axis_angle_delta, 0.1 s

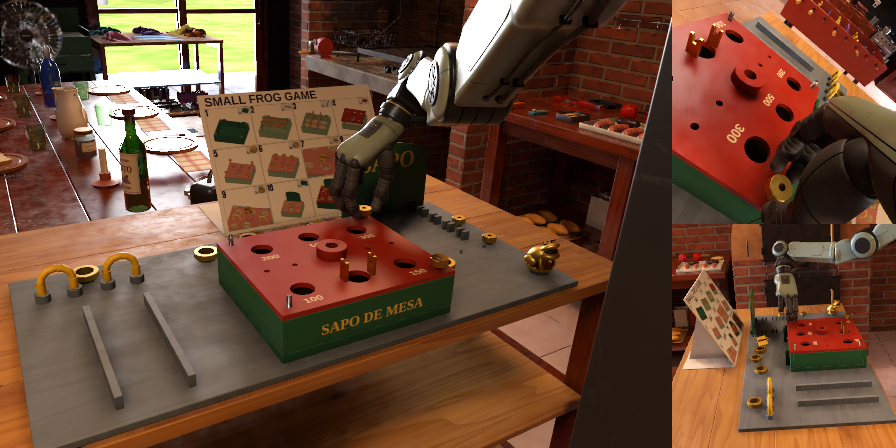R 693 -47 115, 0 0 -100, -24 97 0, 31, tips 19 31 149, 31 80 150, 8 81 150, -13 48 79. Base. Camera -285 308 522, 88 -27 -39, -28 -96 3

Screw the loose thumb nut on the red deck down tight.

position: 0.0 0.0 0.0; rotation: -0.08 0.01 -1.00 0.4; gripper: 2.9; thumb: 0.0 0.2 0.0; index: 0.0 0.0 0.0; middle: 0.0 -0.2 0.0; ring: 0.0 0.0 0.0
base: 0.0 0.0 0.0
